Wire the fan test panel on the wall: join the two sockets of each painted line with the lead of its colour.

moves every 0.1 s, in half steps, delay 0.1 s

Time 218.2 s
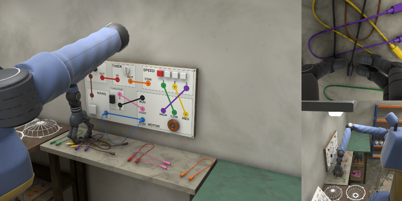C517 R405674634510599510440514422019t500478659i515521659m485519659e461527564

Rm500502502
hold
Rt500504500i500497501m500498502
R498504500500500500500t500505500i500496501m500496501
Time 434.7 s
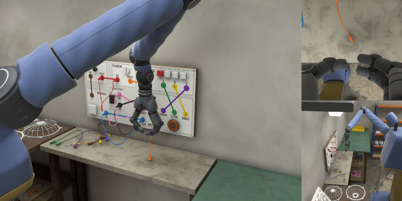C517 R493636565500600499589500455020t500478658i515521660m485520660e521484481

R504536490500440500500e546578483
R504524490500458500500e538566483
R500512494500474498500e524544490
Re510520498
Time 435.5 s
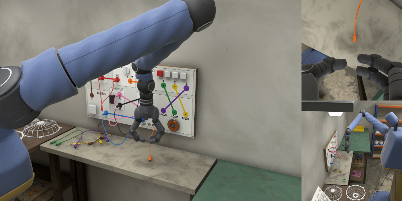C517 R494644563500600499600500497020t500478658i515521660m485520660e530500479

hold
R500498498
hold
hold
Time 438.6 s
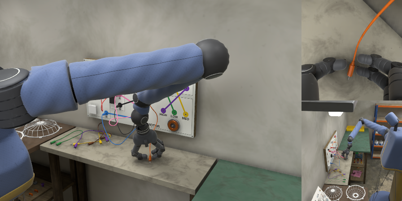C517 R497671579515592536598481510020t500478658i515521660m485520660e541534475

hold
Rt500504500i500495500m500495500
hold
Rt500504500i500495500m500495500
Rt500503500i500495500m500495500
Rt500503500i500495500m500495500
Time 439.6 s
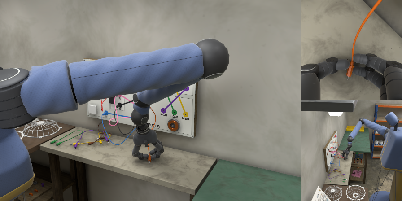C517 R497671579515592536598481510007t500482659i515511661m485514661e541534475

Ri500494500
Ri500495500
Rt500505498i500498498m500496498
Rt500512494i500494495m500491496
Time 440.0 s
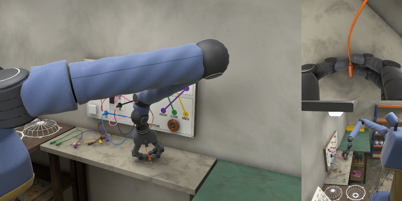C517 R497671579515592536598481510006t500481659i515505661m485515660e541535475

Rt500514493i500493494m500489495
R496488498498502500500
R492470494496504502500i500492496
R488448492492508506500t500511494m500488494
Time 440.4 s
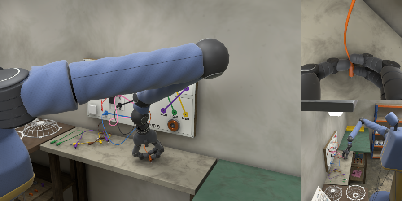C517 R497671578515592535598481509001t500486657i515504659m485514660e541534475

R482424488490514508500i500491495e490448502
R474400490486524510500t500514492i500489494m500485493
R466382491482540512500t500516490i500487492m500483491
R460372495482556514500t500519489i500486491m500481490e467420537
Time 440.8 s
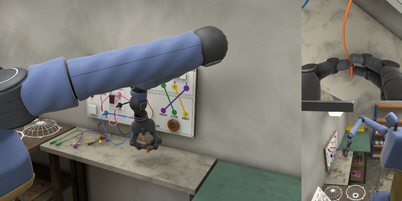C517 R493655576513595527599487499000t500486657i515504659m485514661e539523476

R454368499482566516500t500521486i500484489m500479488e461418541
R452368501482574518500t500522485i500483488m500478487e461426535
R452370503484578518500i500482488e468440523
R452374505488582520500e474452515
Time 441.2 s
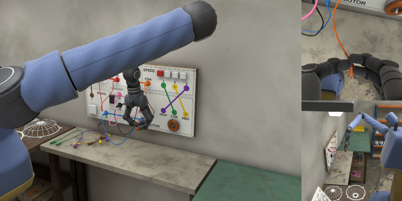C517 R485628575510599510589496454000t500487657i515503659m485513661e531505482

R452384509492590518500t500522484e482464510
R456406513494594516500m500477486e486476508
R462430519496592512500e488482508
R466444521498590508500e480466506
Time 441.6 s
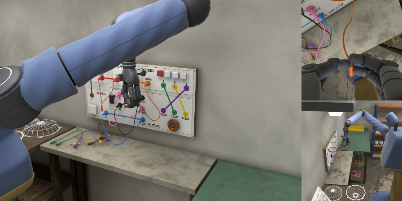C517 R475604576499600500542501409000t500487657i515503659m485513661e527496484

R466448521500588506500e482468504
R464450519502588506500e494488502
R466452519504588506500e500500502
R470454519504588506500e500500502
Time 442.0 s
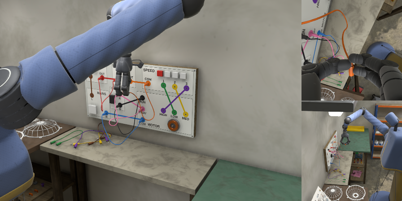C517 R467592581495600502474501403000t500487657i515503659m485513661e523490485

R472460521506586504500e498500506
R472468525508586502500e494500512
R473478527510584498500e490498520
R479488532510580494500e472472525
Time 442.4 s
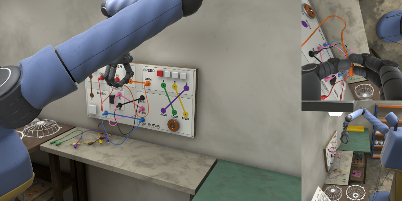C517 R462584587496599510420503440000t500487657i515503659m485513661e522489487

R483496536510578492500e459458533
R485502542510582488500e449468557
R487508548508586486500e440480581
R499516560506574486500e422466583
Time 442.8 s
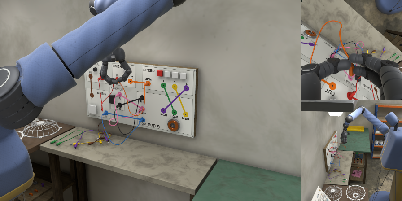C517 R459583595510598515401511499000t500487657i515503659m485513661e512481496

R513518572504556488500e407446572
R519514560502532492500e421452548
R519508542502512496500e450468525
R514504520e478486510
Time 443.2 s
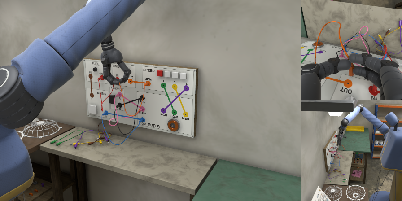C517 R461588609524597510411518541000t500487657i515503659m485513661e494472512

hold
R498498500
hold
hold
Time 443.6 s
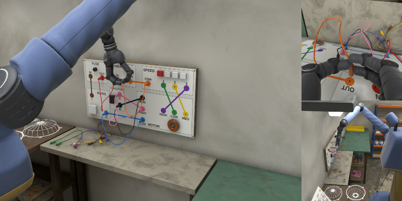C517 R464588612525596510411518542000t500487657i515503659m485513661e490469513

hold
hold
R496496498
hold
hold
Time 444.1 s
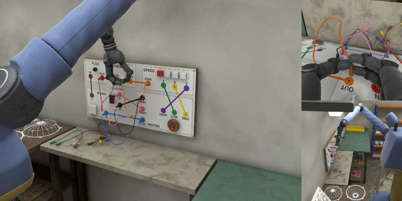C517 R463588612525596510411518542000t500487657i515503659m485513661e490469513

R500502506502506500500
R504504514504514500500
R506506520504516502500
R508508520504516502500
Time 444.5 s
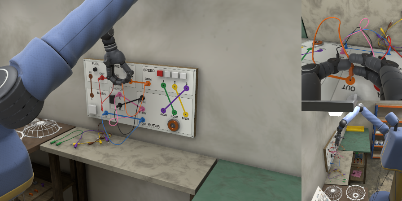C517 R464589614525596510414517548000t500487657i515503659m485513661e490470514

R508506516
R504504510502504500500
R502504508
R502504506500500498500
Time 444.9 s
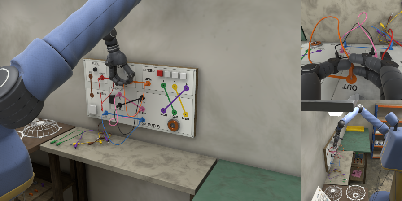C517 R466591618525596510417515554000t500487657i515503659m485513661e491473516

R502502506
R500500506
hold
R498498500
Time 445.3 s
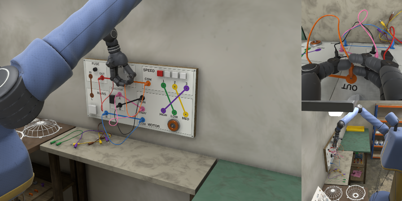C517 R467592619525596510417516554000t500487657i515503659m485513661e490474518

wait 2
R496492502
R498488504
R498488504
R500488506e494498504
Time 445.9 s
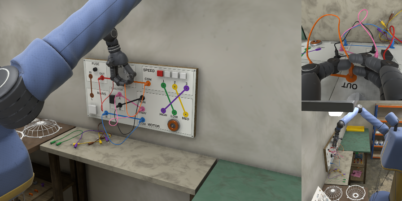C517 R468592620525596510417516554000t500487658i515503659m485513661e490474518

R502490510e494500506
R502492512e496504508
R506494516e498506510
R508494518
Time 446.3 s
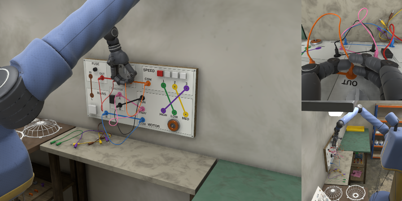C517 R468591621525596509417516554000t500487658i515503659m485513661e489473519

hold
R502492510
hold
hold
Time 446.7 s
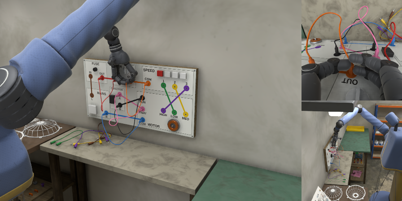C517 R469591622525596510417516553000t500487658i515503660m485513661e488474519

R498494504t500521486i500485489m500479487
R496498500t500510493i500498495m500490493
R496498498t500496500i500512499m500503497
Rt500491502i500517501m500507499
Rt500490502i500517502m500508500
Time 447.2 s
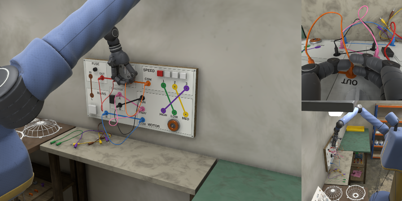C517 R469591622525596510417516554001t500486657i515506659m485514660e489474519

R496494496t500492501i500510501
R490484488t500498500i500503500m500502500
R481474474
R467474453
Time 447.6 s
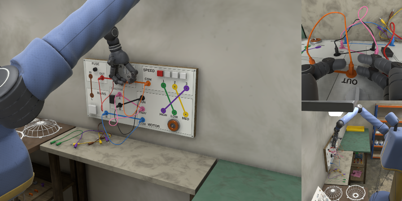C517 R468589621525596510417516554022t500477659i515521660m485521660e489472517

R459478439500498500500e509482470
R457488443498488502500e513486468
R455500455496476506500e518496474
R455510473494460508500e522506482
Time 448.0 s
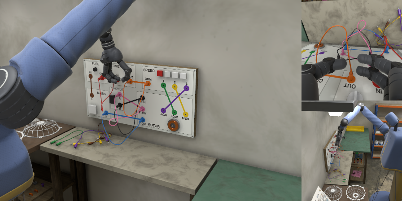C517 R461586610525596512415516550021t500477659i515521660m485521660e491468511

R452518485492446510500e524514486
R444524489490430512500e522518492
R434524489488418512500e514516502
R428526487484412510500e502514516
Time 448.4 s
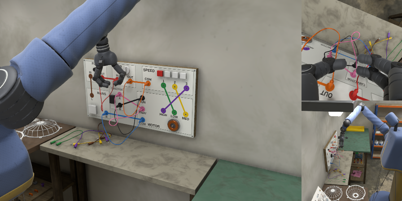C517 R448591605511599513401510503021t500477659i515521660m485521660e495470508

R426530489484410506500e485512528
R428534493484410504500e471508539
R432536493484408502500e463504545
R440542497490408500500e459502547
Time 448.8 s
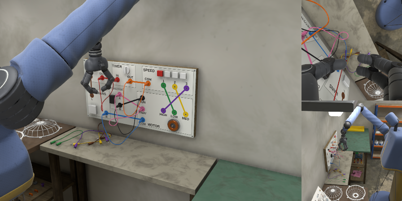C517 R434597603501600506416504445021t500477659i515521660m485521660e491470513

R446552501494408498500e457506547
R452558505496406498500e459510547
R456560507498406500500e461514545
R458560509500406500500e463514543
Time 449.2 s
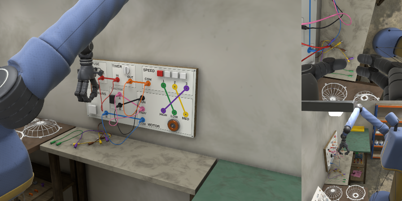C517 R422609603500600500474500404021t500477659i515521660m485521660e480471524

R458562509502406500500e461516543
R458562509502408500500e457516543
R458562507500408500500e453518545
R458562509500406500500e449520545
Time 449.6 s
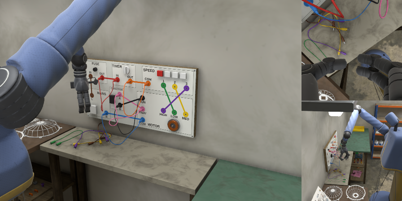C517 R414623605500600500544500410021t500477659i515521660m485521660e470473534

R458562509500406500500e447520545
R460562509500410500500e445522545
R460558509502414500500e451526541
R464550507502422500500e489548538
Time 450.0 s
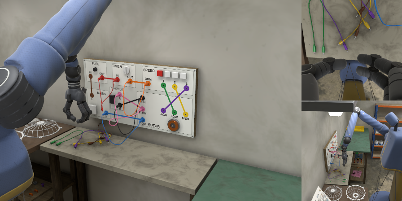C517 R405638607500600499592499461021t500477659i515521660m485521660e456477544

R472540505500436500500e525568532
R480532504500454500500e534566525
R486522502500468500500e526550516
R490508500502482500500e516528510
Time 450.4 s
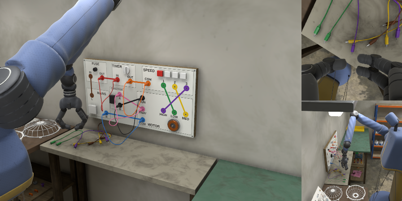C517 R399648609500600499600500510021t500477659i515521660m485521660e457488551

hold
hold
hold
hold
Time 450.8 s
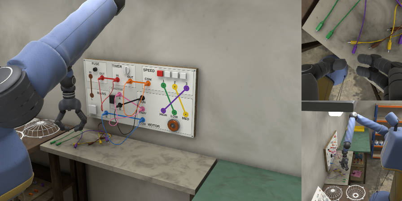C517 R398649609500600500598500518021t500477659i515521660m485521660e459491552

hold
R498498500
R500498500
hold
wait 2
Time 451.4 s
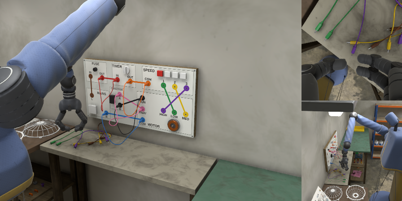C517 R398649609500600500598500517021t500477659i515521660m485521660e459491552

R498518500504504500500
R502540502510508500500
R506564504516512500500
R506578506518514500500
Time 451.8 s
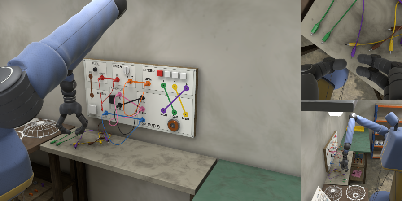C517 R399655610500600505599500513021t500477659i515521660m485521660e461495553

R506576504516512498500e534586519
R502564502512508498500e550600513
R502546500e540584509
R500530500e526556504
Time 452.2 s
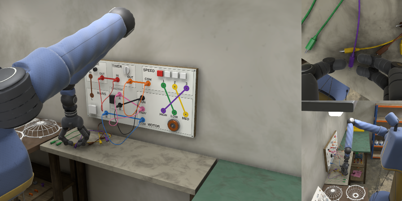C517 R400671611501599514600499505021t500477659i515521660m485521660e468512557

R498514500e514532502
hold
Rm500500502
hold
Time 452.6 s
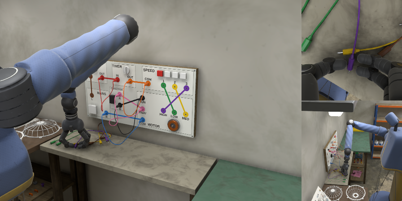C517 R400674611501599515600498506020t500478658i515521660m485520659e471519557

Rt500505500i500496500m500498502
Ri500495500m500497501
Ri500495500m500497501
R494502498t500503500i500495500m500497502
Rt500503500i500495500m500497502
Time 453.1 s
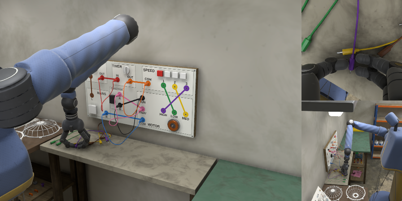C517 R401674611501599515600498506012t500483658i515516660m485517658e471519557

Rt500498500i500501500m500497502
Rt500499500i500499500m500501502
Rt500503498i500497498m500499500
Rt500507496i500493497m500498499
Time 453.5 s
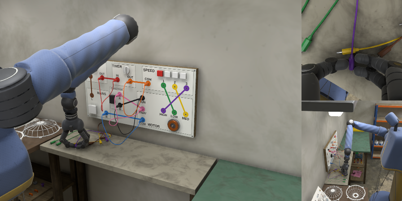C517 R400674611501599515600498506011t500482659i515515660m485515659e471519557

Rt500509495i500492496m500495498
R496498498i500493497
R498486494498500500500m500495499
R504474488494498500500t500506497m500496499
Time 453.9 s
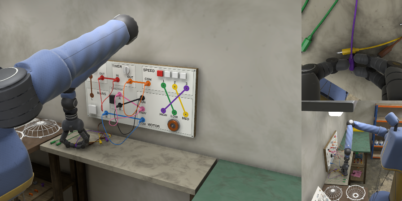C517 R400674611501599515600498506007t500484657i515513660m485515658e471519557

R514476476486492502500t500505498i500496498m500497499
R523490468480490502500
R520510474482492500500i500495498
R510522484488496500500
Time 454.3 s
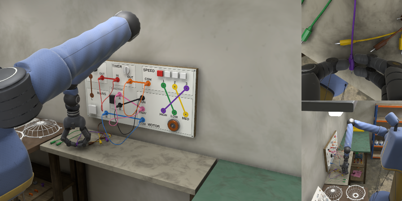C517 R404670606500600506599500510007t500484658i515513660m485515659e474516555

R500516492494498500500
R498504498
hold
hold
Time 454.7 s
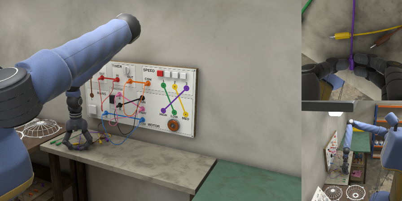C517 R405674604500600500599500513007t500484658i515513660m485515659e474518556

hold
hold
hold
Rt500502499i500498499m500498499
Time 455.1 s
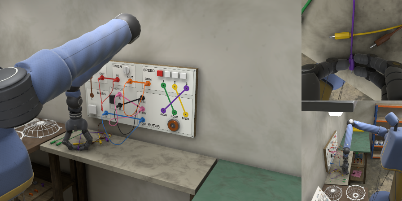C517 R405674604500600500599500513007t500484658i515513660m485515659e474518556

Rt500501500i500499500m500499500
Rt500499500i500501500m500502500
Rt500497500i500503500m500503500
Rt500496500i500504500m500504500
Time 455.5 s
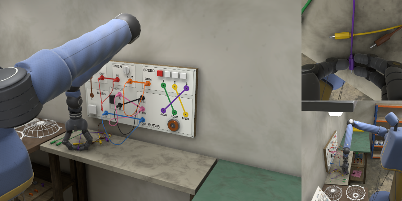C517 R405674604500600500599500513009t500483659i515514660m485516659e474518556

Ri500504500
Rt500497500i500504500
Rm500501501
Rm500501501
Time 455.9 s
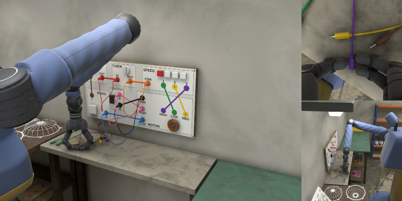C517 R405674604500600500599500513018t500479659i515519660m485519659e474518556

Ri500501500
R498500504
R496502512
R496502516
R494504518
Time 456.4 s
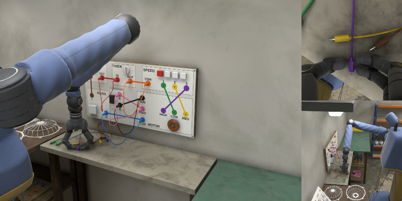C517 R405674606500600500599500513019t500478658i515520660m485520660e473518556

R494506516
Rm500501501
Rt500499501m500502501
R498504500i500502501
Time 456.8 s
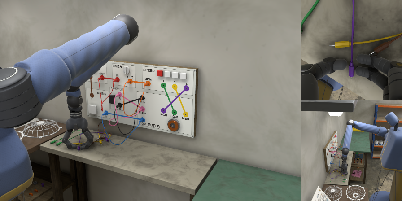C517 R405674608500600500599500513018t500479658i515520659m485519659e471519557

hold
Rt500504501i500496501m500496501
hold
Rt500504501
